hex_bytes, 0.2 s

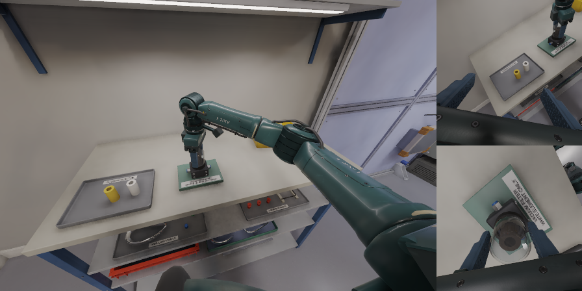R -78 361 428, 0 100 0, -15 0 -99, 61. L -386 133 114, 8 59 80, 82 42 -39, 110. Camera 452, 0 58 82, 100 0 0

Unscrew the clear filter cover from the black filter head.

800800800803800805719800800800800800800000
